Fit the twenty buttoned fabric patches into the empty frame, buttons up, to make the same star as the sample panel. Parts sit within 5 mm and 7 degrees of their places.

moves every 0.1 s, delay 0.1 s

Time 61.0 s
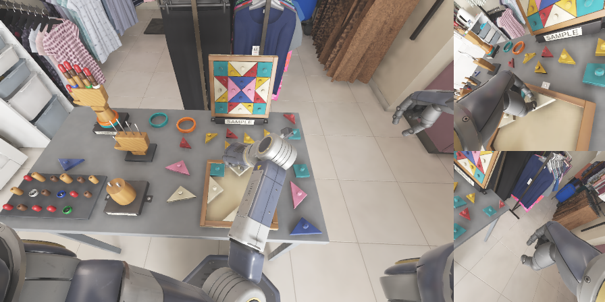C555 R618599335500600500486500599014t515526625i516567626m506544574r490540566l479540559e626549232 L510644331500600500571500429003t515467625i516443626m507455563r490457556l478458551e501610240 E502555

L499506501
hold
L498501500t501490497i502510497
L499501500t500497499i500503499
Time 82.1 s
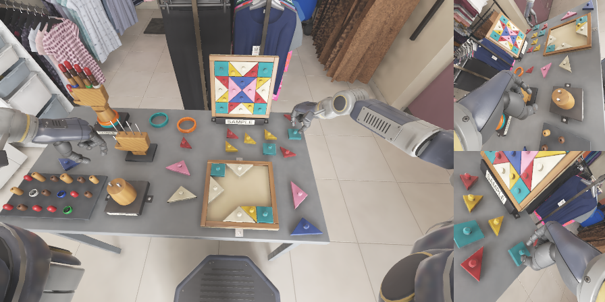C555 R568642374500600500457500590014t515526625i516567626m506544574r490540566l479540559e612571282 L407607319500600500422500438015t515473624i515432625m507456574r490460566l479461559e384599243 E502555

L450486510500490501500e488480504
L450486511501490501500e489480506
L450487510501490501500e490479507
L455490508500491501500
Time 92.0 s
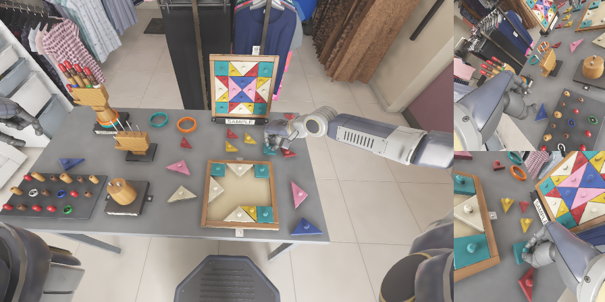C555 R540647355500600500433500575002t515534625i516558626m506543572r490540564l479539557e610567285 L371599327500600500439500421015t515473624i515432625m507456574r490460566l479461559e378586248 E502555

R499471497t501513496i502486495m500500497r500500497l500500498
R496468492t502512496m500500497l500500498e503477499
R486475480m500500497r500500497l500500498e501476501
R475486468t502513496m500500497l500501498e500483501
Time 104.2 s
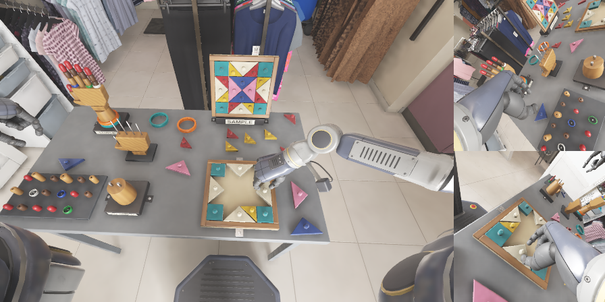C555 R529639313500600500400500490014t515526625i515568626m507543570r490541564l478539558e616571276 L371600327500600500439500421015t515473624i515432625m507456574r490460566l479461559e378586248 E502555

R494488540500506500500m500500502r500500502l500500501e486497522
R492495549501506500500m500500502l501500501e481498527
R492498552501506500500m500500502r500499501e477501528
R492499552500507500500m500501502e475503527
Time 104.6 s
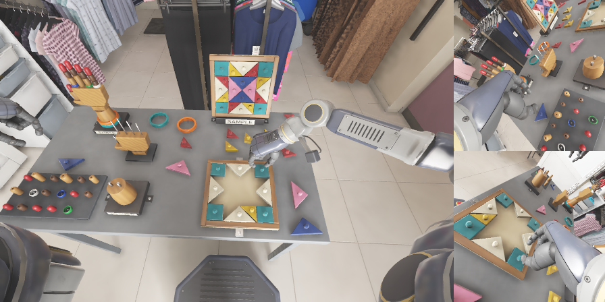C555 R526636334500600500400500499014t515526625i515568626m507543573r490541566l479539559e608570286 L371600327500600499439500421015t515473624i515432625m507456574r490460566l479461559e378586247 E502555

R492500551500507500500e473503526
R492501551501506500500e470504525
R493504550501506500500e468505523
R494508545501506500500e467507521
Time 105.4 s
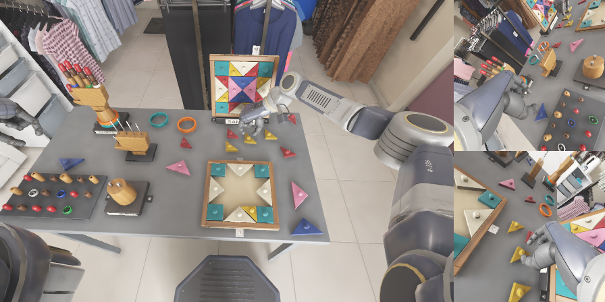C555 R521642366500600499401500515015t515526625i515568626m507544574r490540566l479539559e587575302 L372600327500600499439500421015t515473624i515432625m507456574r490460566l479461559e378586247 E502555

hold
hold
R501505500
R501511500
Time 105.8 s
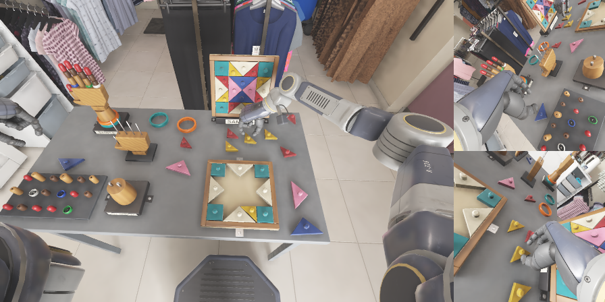C555 R521643367500600500401500515015t515526625i515568626m507544574r490540566l479539559e587575302 L371599327500600500439500421015t515473624i515432625m507456574r490460566l479461559e378586247 E502555

R501513499
R501511499t500505500i500495500
R501506499t500506500i500494500
R501502499i500494500
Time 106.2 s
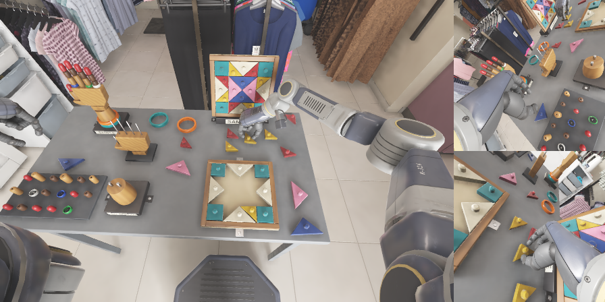C555 R521648367500600500401500515010t515530625i515564626m507544574r490540566l479539559e586578302 L371599327500600499439500421015t515473624i515432625m507456574r490460566l479461559e378586247 E502555

Rt500505500i501494500
Rt500503500i501494500
Rt500500499i501493500
Rt500502499i500497499
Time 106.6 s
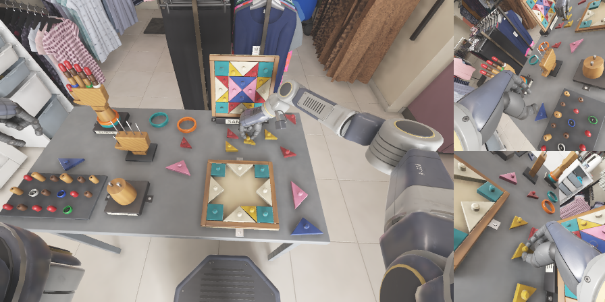C555 R521648367500600500401500515004t515533625i516559626m507544574r490540566l479539559e586579302 L372599327500600500439500421015t515473624i515432625m507456574r490460566l479461559e378586247 E502555

Rt501507498i501494497m500500499r500500499
Rt501513497i501492496m500500497r500500497l500500497
Rt501514497i502488496
Ri502488496m500500497r500500497
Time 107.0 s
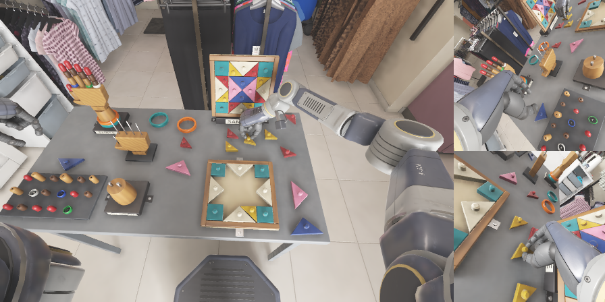C555 R521648367500600500401500515003t514534624i516559625m507544572r490540563l479539557e585578302 L372599327500600500439500421015t515473624i515432625m507456574r490460566l479461559e378586247 E502555

R500495499t502512496m500500497r500500497l501501498
R500486499m500500497l501501498
R501477496500505500500t502512496i502487496m500500497r500500497l500501498e511485498
R503472490500513500500e523479492
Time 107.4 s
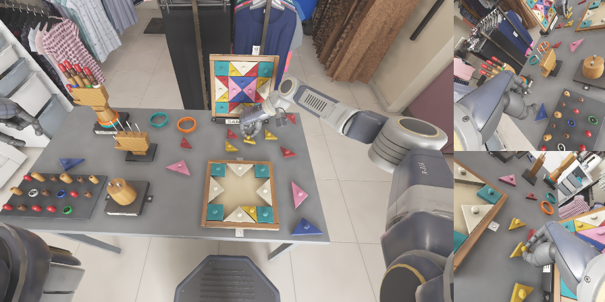C555 R521643366501600500402501518001t515535624i516558625m507544568r490540561l479540555e588575301 L372600327500600499439500421015t515473624i515432625m507456574r490460566l479461559e378586247 E502555

R504476481500521500500t500508498i501491498m500500497r500501497l500500498e531476486
R504485473500526500500t500507498i501493498m500500497l500501498e532471483
R504493470500525501500t500508498i501492497m500500497e524466486
R503497471500522501500t501510497i502491496r499501499l500501498e512457492 Le500498501
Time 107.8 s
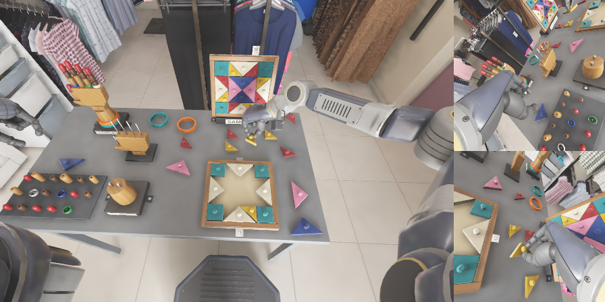C555 R522636356501600500414500550001t515535624i516557626m507544565r490541558l478541552e601562295 L371600327500600500439500421015t515473624i515432625m507456574r490460566l479461559e378586247 E502555

R503498474500521501500t501512497i502489496m500501498r499501499
R503499476499520500500t501512496e496462499
R503500476499518500500r500501499e501482496
R502500477499518501500i502488496e511510492
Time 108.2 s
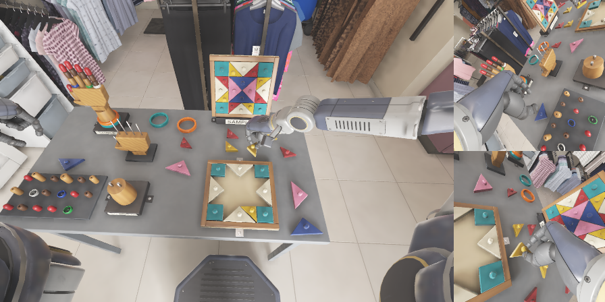C555 R524635345501600500432501573001t515536624i516557626m507545563r490542557l478542551e602546293 L371600327501600499439500420015t515473624i515432625m507456574r490460566l479461559e379586247 E502555

R503500475500521501500r500501499e518532488
R505500471500525500500e516539488
R505499469500527500500
R504499468500528500500
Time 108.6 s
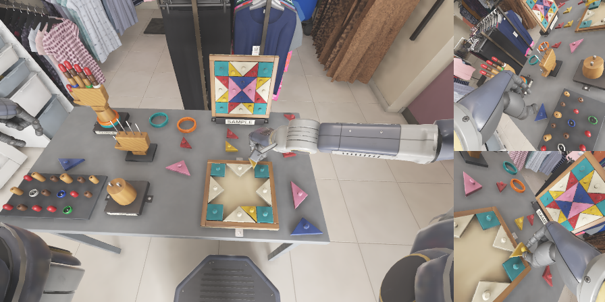C555 R525635333500600499462501592001t515535624i516557626m507545563r490543556l478542551e608560288 L371599327500600500439500420015t515473624i515432625m507456574r490460566l479461559e378586248 E502555

R504502468500528499500
R504506469500528499500
R504511476500522499500e486523509
R503516488500512499500e489516506
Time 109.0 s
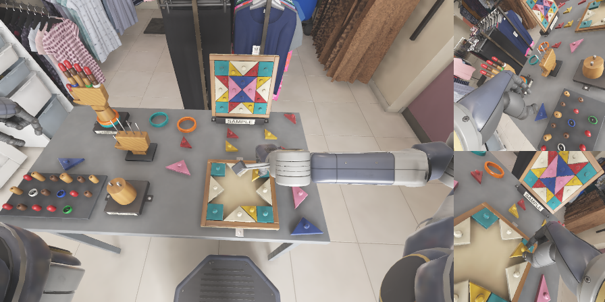C555 R526638321499600500500500600001t515535624i516557626m507545563r490543556l478542551e605573290 L371599327500600500439500421015t515473624i515432625m507456574r490460566l479461559e378586248 E502555

R501515496500504499500t500510497i501490496e494510503
R501508498t500506499i501493498
Rt500505499i501495498m500499501r500500501l500499501
Rm500499502r500500502l501499502
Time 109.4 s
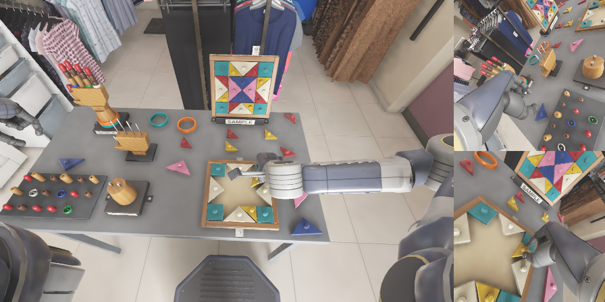C555 R527642320500600500504500600002t515535625i516557626m507545563r490543556l478542551e603576290 L371600327500600499439500421015t515473624i515432625m507456574r490460566l479461559e378586247 E502555

Rm500499503
R502500500500497500500r500499502l501500502
R503500500500492500500
R504500500500489500500
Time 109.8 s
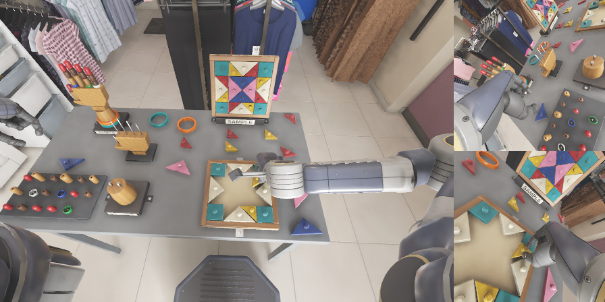C555 R527642320501600500498500600001t515535625i516558625m507544566r490542559l479541553e605574289 L371600327500600499439500421015t515473624i515432625m507456574r490460566l479461559e378586247 E502555

R505500500500487501500
R504499500500490501500
hold
R501500499500499500500
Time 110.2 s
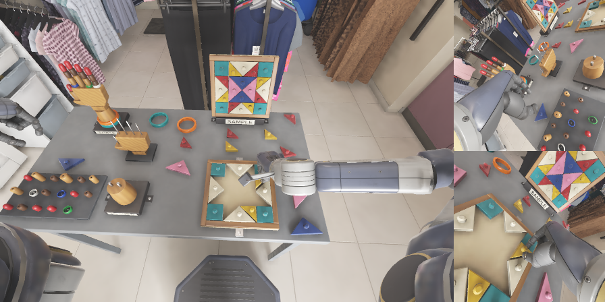C555 R528642320500600500485500599001t515535625i516558625m507544566r490542559l479541554e609570286 L371599327500600500439500421015t515473624i515432625m507456574r490460566l479461559e378586248 E502555

hold
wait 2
R501500499500501500500
R501501499500502500500
R500504499e497501503
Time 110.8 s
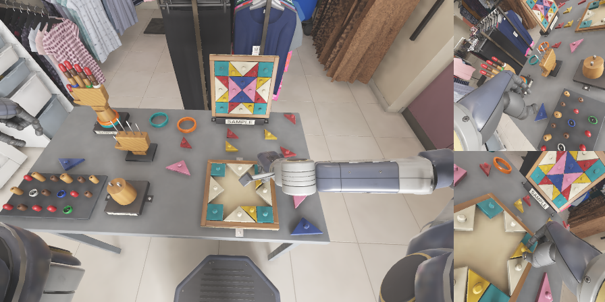C555 R528642320500600500486500599001t515535625i516558625m507544566r490542559l479541554e609571286 L371600327500600500439500421015t515473624i515432625m507456574r490460566l479461559e378586248 E502555

R500507499
R502507500
R503506500
R503503500
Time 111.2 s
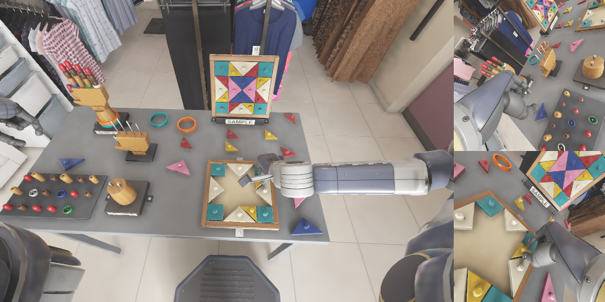C555 R529645320500600500486500599001t515535625i516558625m507544566r490542559l479541554e608572286 L371600327500600500439500421015t515473624i515432625m507456574r490460566l479461559e378586247 E502555

R502501500t500504499i500496499
R502501499t500501500i500499500
Rt500499500i500501500
Rt500498500i500502500
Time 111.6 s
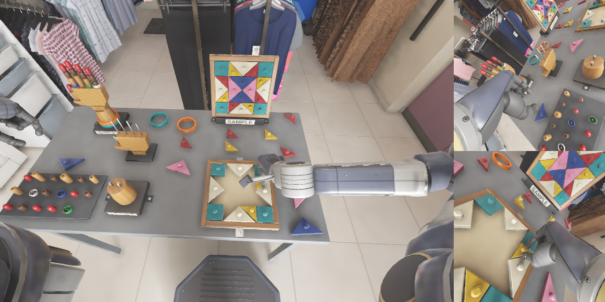C555 R529646321500600500486500599002t515534625i516558626m507544566r490542559l479541554e609572286 L371600327500600500439500421015t515473624i515432625m507456574r490460566l479461559e378586248 E502555

Rt500496500i500504500
Rt500495500i500505500
Rt500493500i499507500m500499503r500500502l500499502
Rt500493500i498508500m500498504l500498503
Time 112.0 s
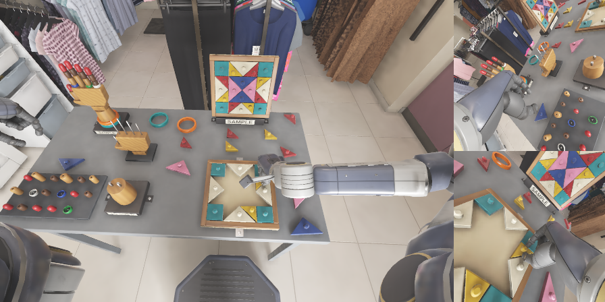C555 R529646320500600500486500599008t515530624i516562625m507544567r490542559l479541554e609572286 L371600327500600500439500421015t515473624i515432625m507456574r490460566l479461559e378586248 E502555

Ri498507500m500498504
R501499500i499506500m499499503r500500502l501499503
R501491499l500500502
R501483501501501500500t501500500i500501500m500501502r500500502
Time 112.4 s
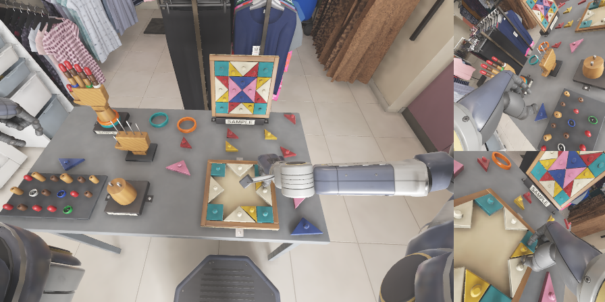C555 R529644321500600500486500599015t515526624i515570625m506542571r490541562l479539558e609571286 L371600327500600499439500421015t515473624i515432625m507456574r490460566l479461559e378586247 E502555

R503479511501503500500i500498500r500500502l500500502
R506480524500504500500t500501500i500497500m500501502r500500502e499482505
R510486536500505500500e497482506
R512493544500506500500r500499501e496490506
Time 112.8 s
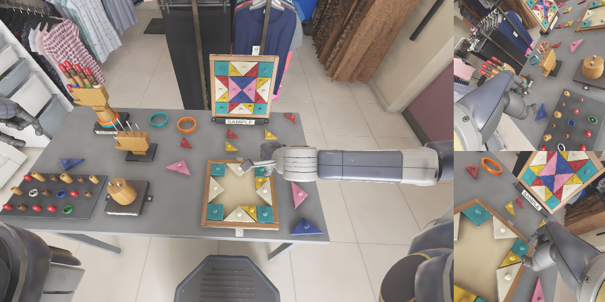C555 R532637331500600500492500600015t515526624i515568625m506543573r490541565l478539559e609565287 L371600327500600500439500421015t515473624i515432625m507456574r490460566l479461559e378586248 E502555

R513497548500506500500m500501501r500499501e495494507
R513499549500506500500e492498509
R512500548500507500500e490498511
R512501547501507500500r500500501e488499512
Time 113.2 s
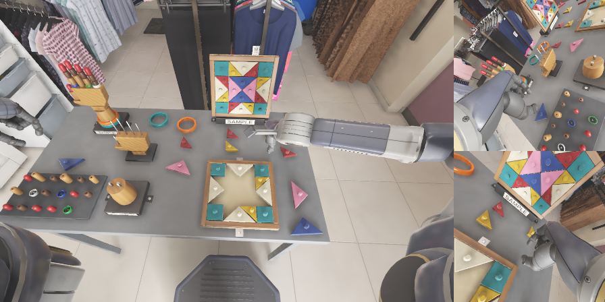C555 R537636352500600499502501600015t515526624i515568625m507543574r490540565l478539559e605563291 L371600327500600500439500421015t515473624i515432625m507456574r490460566l479461559e378586247 E502555

R512504546501506500500e486505512
R511508542501505500500e486508511
R509513528501504500500e488508509
R505514514501503500500
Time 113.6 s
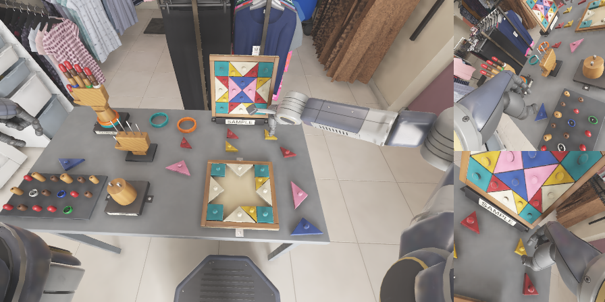C555 R541640370500600499510501600015t515526624i515568625m507543574r490540566l478539560e599565296 L371599327500600499439500421015t515473624i515432625m507456574r490460566l479461559e378586247 E502555

R502509505501502500500
hold
hold
hold
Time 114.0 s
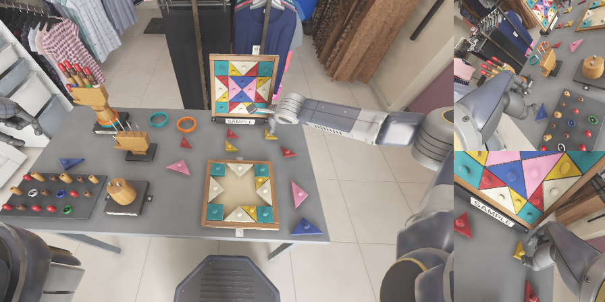C555 R542642372500600500511500599015t515526624i515568625m507543574r490540566l478539560e598567297 L371599327500600500439500421015t515473624i515432625m507456574r490460566l479461559e378586247 E502555

R501507499
R502514499
R502515499
R501511498t500504500i500496500
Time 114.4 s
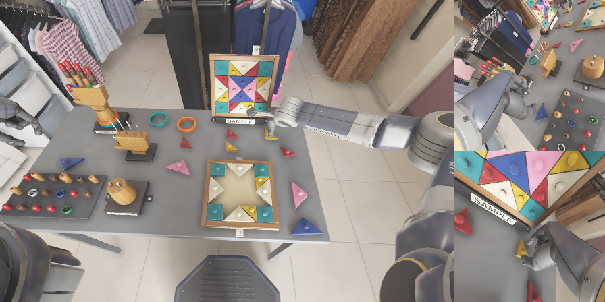C555 R542647372500600500511500599015t515526624i515568625m507543574r490540566l478539560e597570297 L371599327500600499439500421015t515473624i515432625m507456574r490460566l479461559e378586247 E502555

R500506499t500505500i500495500
R501503499t500505500
Rt500505500i500495500
Rt501506500i501494500
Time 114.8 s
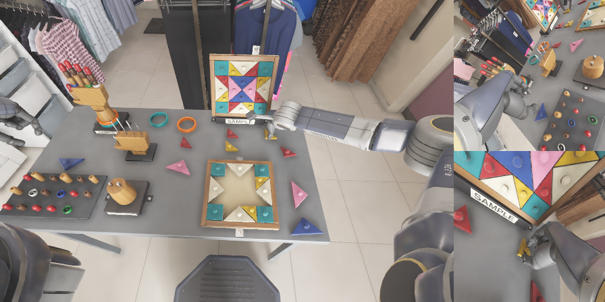C555 R542648372500600500511500599010t515530625i515564626m507544574r490540566l478539560e597571297 L371599327500600500439500421015t515473624i515432625m507456574r490460566l479461559e378586248 E502555

Rt500506500
Rt500507499i501492499
Rt500509499i501491499
Rt500510499
R501500498t500506499i501494499
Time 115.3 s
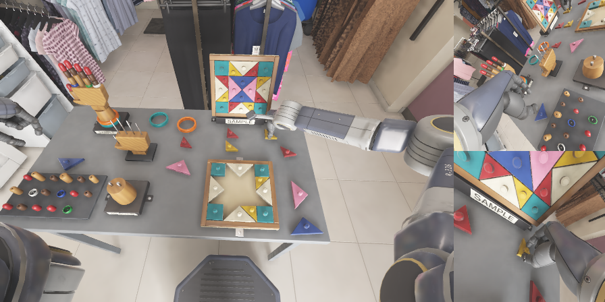C555 R542648372500600501511499599007t515531626i515562627m507544574r490540566l478539560e597571297 L372599327500600500439500421015t515473624i515432625m507456574r490460566l479461559e378586248 E502555

R501493498t501510497i502490497m500500499r500500499
R500483498500499500500t501513495i502486495m500500497r500500497l501500498e503487500
R497474494500494500500t501510496i502490496
R492471486500487500500t501507498i501494498m500500497r500500497l501500497
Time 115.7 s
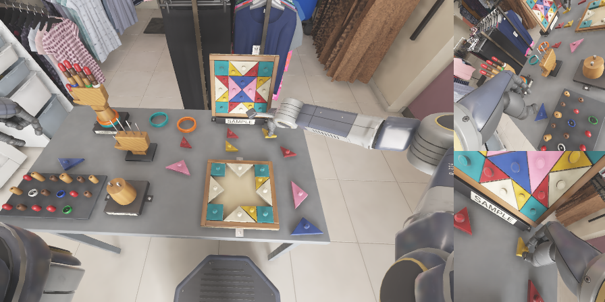C555 R542643371501600500510500600001t515535625i516558626m507544572r490540564l479539559e599566296 L371599327500600499439500421015t515473624i515432625m507456574r490460566l479461559e378586247 E502555

R483478474500480501500m500500497r500500497
R476487463500475501500m500500497r500500497l500500497e513487490
R472494458500473500500i501493498m500500497l500501498
R471498457499473500500t500508498i501492498m500500497r500501498l500501498
